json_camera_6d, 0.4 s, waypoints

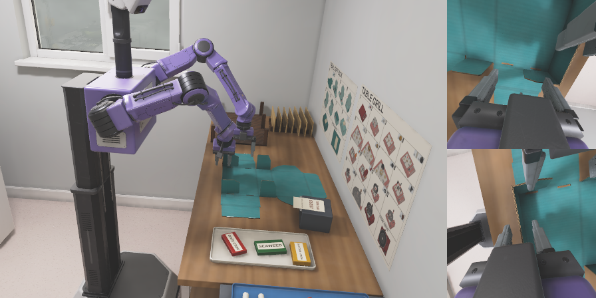R -2 58 1639, -5 70 72, 100 6 0, 44. L 82 17 1713, -7 93 36, -100 -7 -2, 94. Base. Camera 835, 6 -90 -43
{"right": {"position": [-0.002, 0.058, 1.639], "rotation": [0.043, -0.715, 0.698, 0.998, 0.064, 0.005], "gripper": 0.044}, "left": {"position": [0.082, 0.017, 1.713], "rotation": [-0.010, 0.358, -0.934, -0.997, -0.072, -0.017], "gripper": 0.094}, "base": [0.000, 0.000, 0.000]}

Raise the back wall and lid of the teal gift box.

{"right": {"position": [-0.005, 0.074, 1.646], "rotation": [0.037, -0.715, 0.698, 0.998, 0.064, 0.012], "gripper": 0.010}, "left": {"position": [0.082, 0.021, 1.716], "rotation": [-0.013, 0.361, -0.933, -0.998, -0.064, -0.011], "gripper": 0.094}, "base": [0.000, 0.000, 0.000]}
